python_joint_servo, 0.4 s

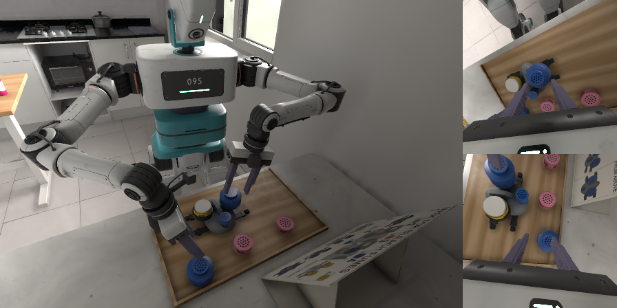R joints 74 35 -74 87 -93 78 -50, 533 -96 91, 6 36 -93, 99 12 11, 60. L joints 87 39 -87 114 -88 79 -110, 399 73 121, 0 -24 -97, 9 97 -23, 60. Torso joints 291. Base. Camera 898 -150 673, -74 29 -60, 33 94 5
right.servo_j([1.287, 0.606, -1.287, 1.511, -1.620, 1.353, -0.868])
right.gripper.move(0.060)
left.servo_j([1.523, 0.672, -1.525, 1.991, -1.537, 1.371, -1.916])
left.gripper.move(0.060)
torso.move(0.291)
base.move(0.000, 0.000, 0.000)

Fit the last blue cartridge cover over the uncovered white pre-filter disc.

right.servo_j([1.428, 0.314, -1.421, 1.156, -1.686, 1.562, -1.269])
left.servo_j([1.419, 0.873, -1.480, 1.999, -1.473, 1.146, -1.374])
